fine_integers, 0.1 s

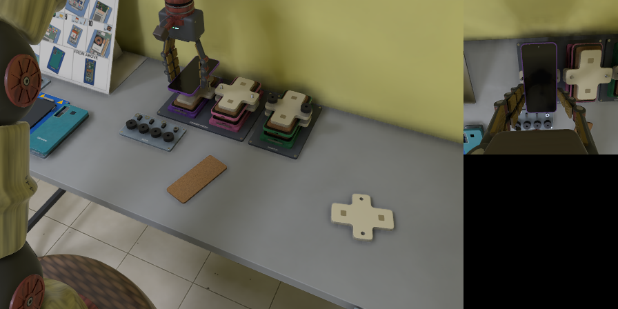R 683 251 91, 0 0 -100, 14 -99 0, 73. Base. Camera 23 -338 744, 56 39 -73, 56 -83 -2
68325,25097,9137,31292,2216,3,7333,0,0,0

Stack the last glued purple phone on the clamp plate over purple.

68384,25151,9055,31281,2218,30,6815,0,-2,0
